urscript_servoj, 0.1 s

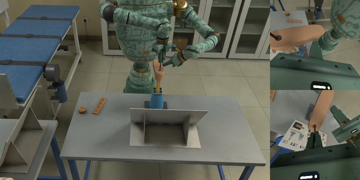R joints 113 6 -106 87 137 -92 74, 440 28 1117, 1 2 -100, -49 87 1, 4. L joints 57 41 -62 104 141 -97 -44, 353 82 1031, -44 -62 -64, -81 59 -1, 0. Torso joints 403. Base. Camera 1615 -334 1868, -77 14 -62, 17 99 1
servoj([1.9751, 0.1000, -1.8491, 1.5219, 2.3863, -1.5975, 1.3002]) # right
rq_move(245) # right
servoj([0.9955, 0.7217, -1.0858, 1.8101, 2.4548, -1.6926, -0.7608]) # left
rq_move(255) # left
set_torso([0.403])
set_base([0.000, 0.000, 0.0000])

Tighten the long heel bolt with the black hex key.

servoj([1.8874, 0.1207, -1.7407, 1.5259, 2.3386, -1.7169, 0.8579]) # right
rq_move(255) # right
set_base([0.000, 0.000, 0.0001])
